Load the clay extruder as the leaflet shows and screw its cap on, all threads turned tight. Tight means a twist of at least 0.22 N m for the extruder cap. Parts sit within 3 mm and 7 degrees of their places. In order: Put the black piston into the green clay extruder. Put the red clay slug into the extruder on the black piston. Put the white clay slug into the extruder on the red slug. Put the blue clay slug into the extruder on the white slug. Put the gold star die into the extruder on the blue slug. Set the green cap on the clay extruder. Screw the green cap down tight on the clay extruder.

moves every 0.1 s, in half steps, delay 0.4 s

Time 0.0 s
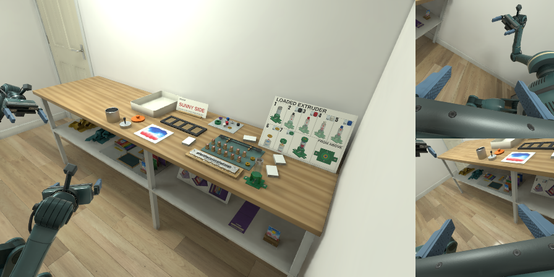C531 R403626385474542587596506526110e384659300 L316613466570536438451460422110e232648476

hold
R500496500 L500496500
R500486500e500486500 L500486500e500486500
R500472500e498470500 L500472500e500470500
R500458500e500458500 L500458500e500458500
R500448500e504452499 L500448500e502452502
R500444500e506448499 L500446500e504450503
R500452500e502454500 L500452500e502454502
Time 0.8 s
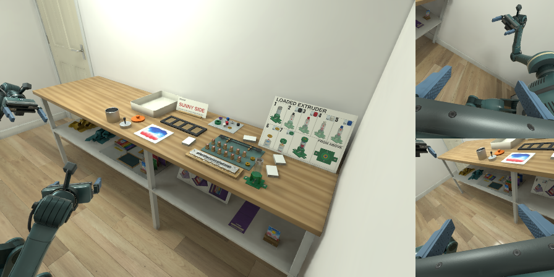C531 R404624385474542587596506526110e385658300 L316611466570536438451460422110e232647477

R500458500e500458500 L500458500e500458500
R500462500e498460500 L500460500e500460500
R500462500e498460500 L500460500e498460500
R500458500e500458500 L500458500e500458500
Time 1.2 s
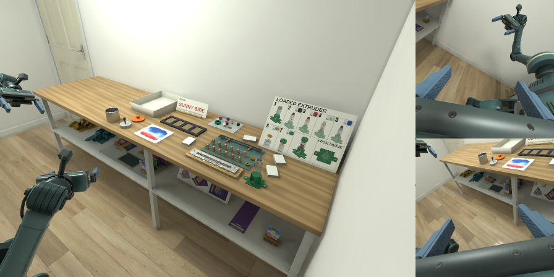C531 R403613385474542587596506526110e385648300 L316600466570536438451461422110e232637477

R500456500e500458500 L500458500e500458500
R500460500e498460500 L500460500e500458500
R500460500e498460500 L500460500e498458500
R500464500e498462500 L500462500e498460498
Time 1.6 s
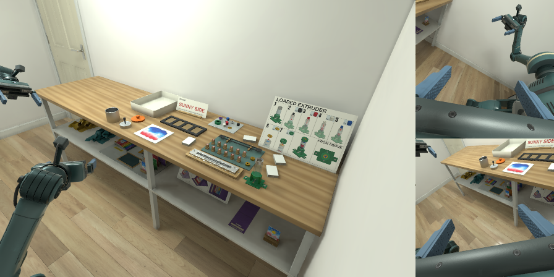C531 R403603385474542587596506526110e385637300 L316590466570536438451460422110e232626477

R500472500e494468501 L500472500e496468497
L500488500
hold
R500500500
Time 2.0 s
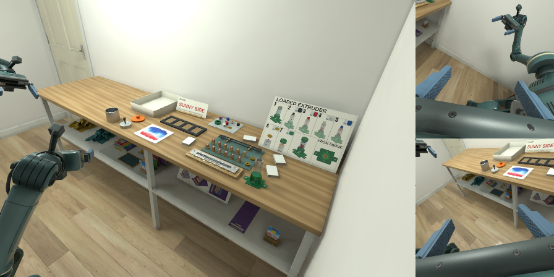C531 R404595385474542587596506526110e385630300 L316583466570536438451460422110e232619477

hold
hold
hold
B503499498
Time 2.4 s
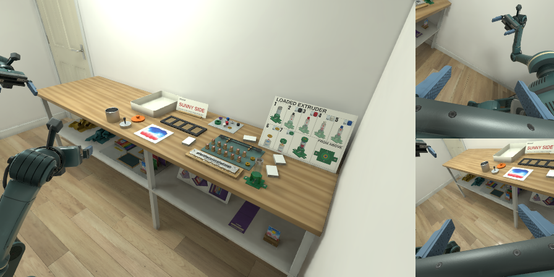C531 R403593385474542587596506526110e384626300 L316580466570536438451461422110e231615476

B509498493
B516497488
B523495483
B530493478
B537491473
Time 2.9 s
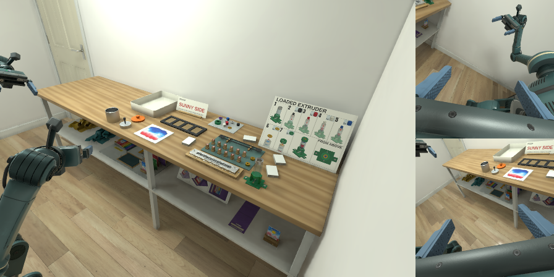C531 R404593385474542587596506526110e385626300 L316580466570536438451461422110e232615477

B543490469
B548488465
B553486461
B556485457
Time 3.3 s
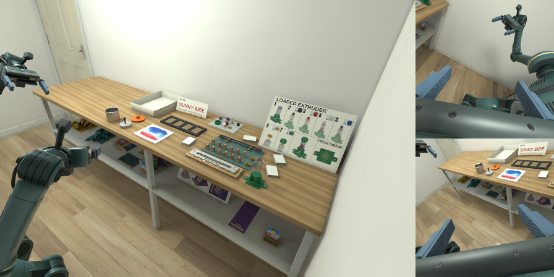C531 R412593385478542588597506521110e389626301 L328580470567536435447461425110e245615485

B561484454
B565483452
B568482449
B569482448
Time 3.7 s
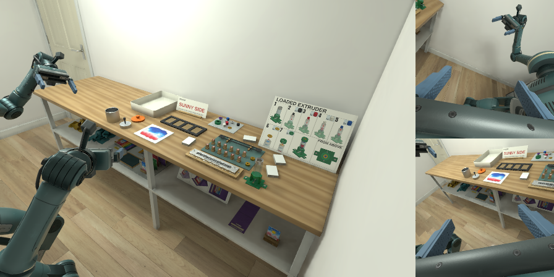C531 R430593384487542590599506511110e398626303 L355580477560536428440460430110e273615500

B570482448
B571481447
B572481446
B571481447
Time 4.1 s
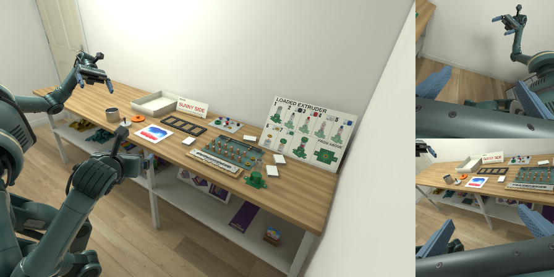C531 R454593379500542591600506497110e411626303 L393580482549536420431460440110e316615517

B570481448
B567482450
B565483452
B561484454
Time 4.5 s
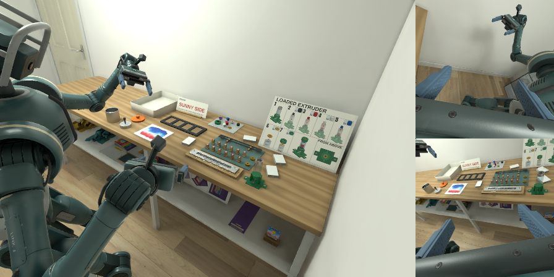C531 R482593368516542590598506480110e429626301 L441580481534536413421460453110e377615529

B556486458
B552487460
B547488465
B543490469
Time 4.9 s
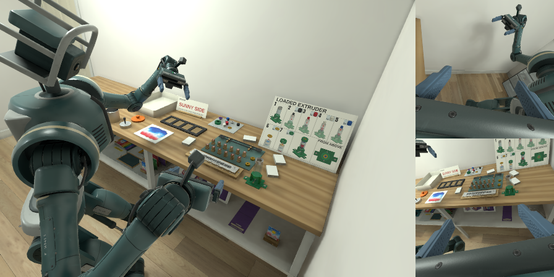C531 R502593357528542587594506467110e439626298 L476580474522536409416460464110e413615530

B536492474
B529493478
B522494483
B516496488
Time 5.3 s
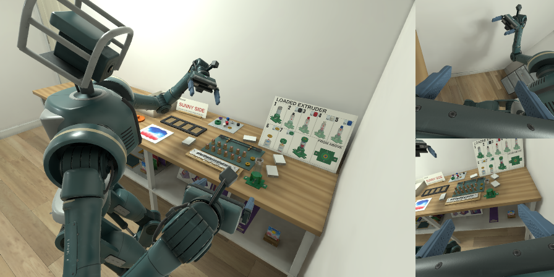C531 R520593344538542582589506455110e450626293 L509580463510536407412460475110e457615527

B509498493
hold
hold
hold
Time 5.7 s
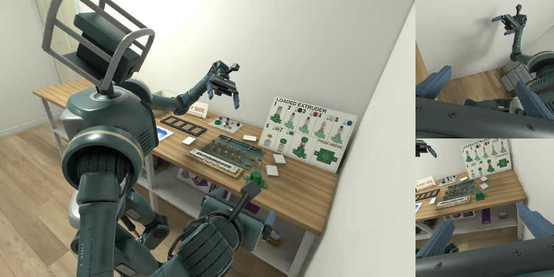C531 R528593338543542580587506450110e454626291 L523580457505536407410460480110e471615524

hold
hold
L504508516502494500460
L511516535504488499460
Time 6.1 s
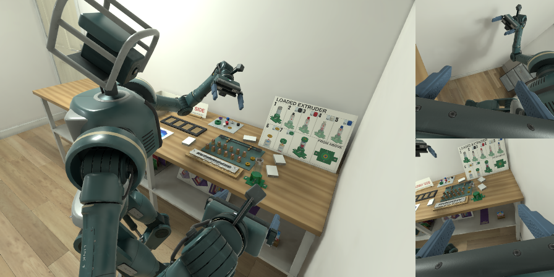C531 R529593336544542580586506449110e455626291 L526580456504536407410461481110e475615523

L518526560506480499460
L524534577508474501460
L528542591508468501460
L529546599510466501460
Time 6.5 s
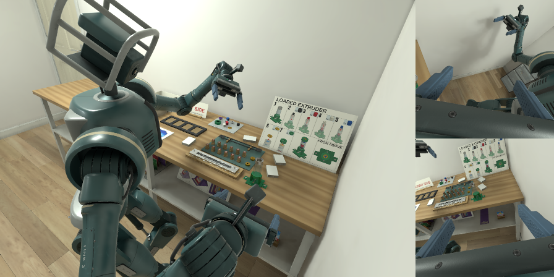C531 R529593336544542580586506449110e455626291 L526581458507537407411461478100e474615524

L530548605512464500465
L530546605512464500500
L530548603510464501500
L530548605510466501500e455500514
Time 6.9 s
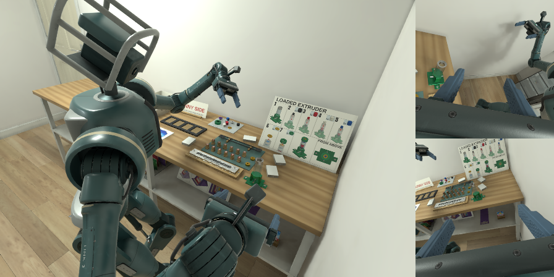C531 R529593336544542580586506449110e455626291 L532590478528543414419463455060e460615532

L528548607512464500500e461500511
L528546605512464500500
L528548605512464500500
L528550605512464500500
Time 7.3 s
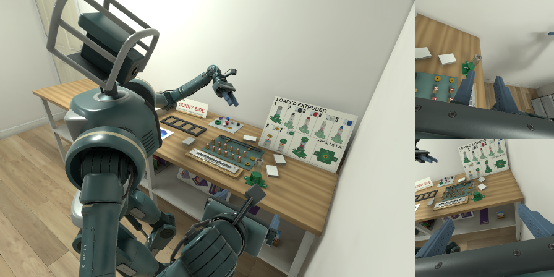C531 R529593336544542580586506449110e455626291 L538599497546548426431466435034e451614537

L528552605512464500500
L528556603512464500500
L527560597510462501500
L527566597511458505500
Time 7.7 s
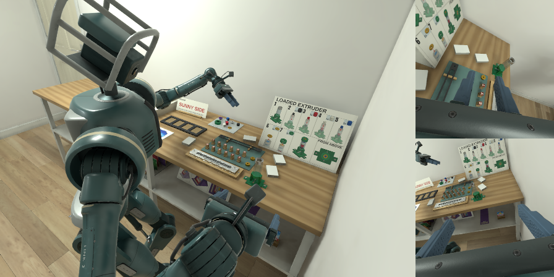C531 R529593336544542580586506449110e455626291 L544610522565554447453473416034e443613539

L527566595511454511500
L526572593512448515500
L526576589512446515500
L523578586510446515500e536518485
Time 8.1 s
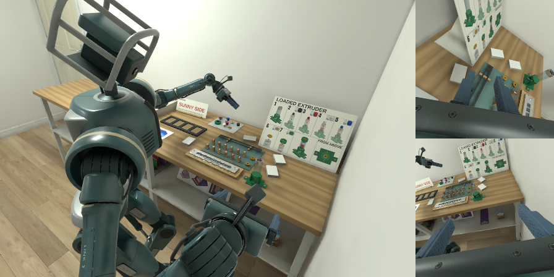C531 R529593336544542580586506449110e455626290 L550622544576559471479480404034e440614539

L523578584510446515500e549522477
L522578578510448515500
L520572572510454515500
L516560560510460513500
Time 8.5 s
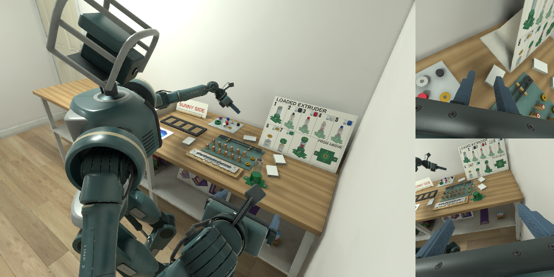C531 R529593336544542580586506449110e455626290 L555636562574567501514486402034e443614539

L514542543507470509500
L509526523505482505500
L505512509502490502500
hold
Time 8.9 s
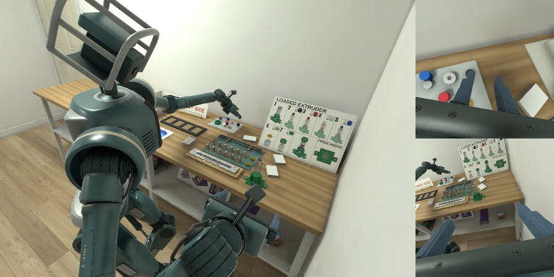C531 R529593336544542580586506449110e455626291 L559653578561574530548496412034e455618533

L500498500500500500500
hold
hold
L504510503
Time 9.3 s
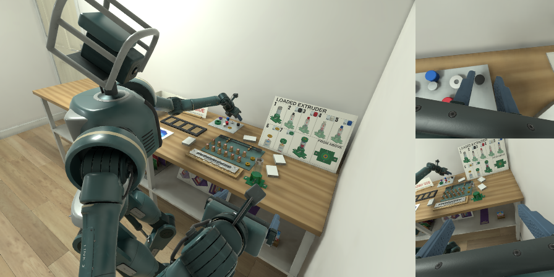C531 R529593336544542580586506449110e455626291 L560658583554575539559500419034e462618529

L507520507
L508530511
L508532513
L505530509
